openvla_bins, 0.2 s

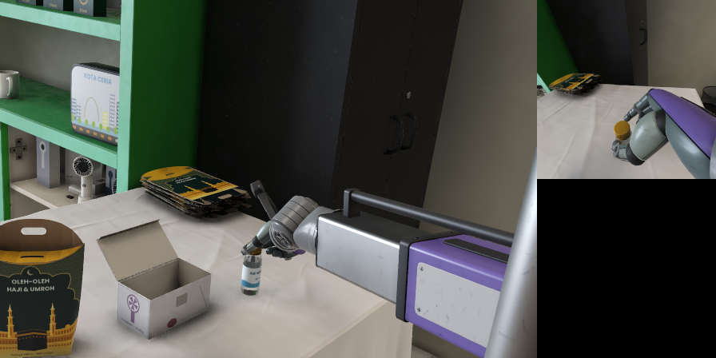R -22 128 1149, -64 47 61, 60 -19 78, 21, tips 15 19 122, 15 73 123, 6 36 87, -9 31 78, -18 32 71. Camera 580, 10 -95 -31

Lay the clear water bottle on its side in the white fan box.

127 129 129 128 128 128 44 128 129 128 129 124 128 128 127 127 129 128 127 128 128 127
